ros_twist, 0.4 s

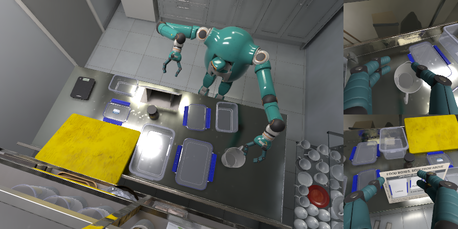R 460 -266 1191, 76 12 -64, 18 -98 3, 70, tips 0 -44 146, 12 43 147, -12 43 147. L 710 449 1187, 75 -5 -66, -9 -100 -2, 44, tips 0 31 145, 12 -30 146, -12 -30 146. Base. Camera 1045 156 2246, -28 -22 -93, -53 85 -4

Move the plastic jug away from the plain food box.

right_twist: {linear: {x: 0.000, y: 0.000, z: 0.000}, angular: {x: 0.00, y: 0.00, z: 0.00}}
right_gripper: {position: 0.070}
right_thumb: {thumb_x: 0.000, thumb_y: 0.000, thumb_z: 0.000}
right_index: {index_x: 0.000, index_y: 0.000, index_z: 0.000}
right_middle: {middle_x: 0.000, middle_y: 0.000, middle_z: 0.000}
left_twist: {linear: {x: 0.000, y: 0.026, z: -0.214}, angular: {x: -0.01, y: 0.08, z: 0.02}}
left_gripper: {position: 0.044}
left_thumb: {thumb_x: 0.000, thumb_y: 0.000, thumb_z: 0.000}
left_index: {index_x: 0.000, index_y: 0.000, index_z: 0.000}
left_middle: {middle_x: 0.000, middle_y: 0.000, middle_z: 0.000}
cmd_vel: {linear: {x: 0.000, y: 0.000}, angular: {z: 0.000}}
